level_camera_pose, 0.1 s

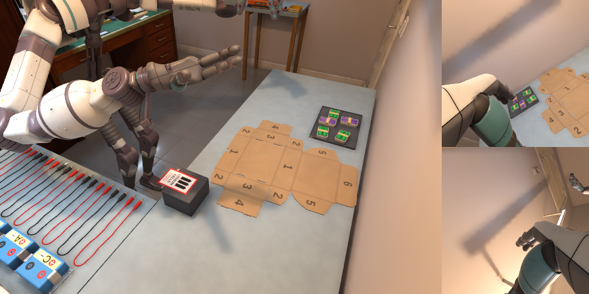R -22 245 543, 61 -50 -62, 73 4 69, 119, tips 21 -14 152, 30 130 154, 6 130 155. L 136 284 1100, 0 100 0, -88 0 47, 119, tips 22 14 152, 30 -130 154, 6 -130 154. Base. Camera 1582, -1 66 75, 100 1 0
R494561386561450438573504569119t500500500i500500500m500500500 L534571525500600500412500547119t500500500i500500500m500500500 B500500500

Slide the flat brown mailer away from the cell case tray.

R500576376561488422576483562119
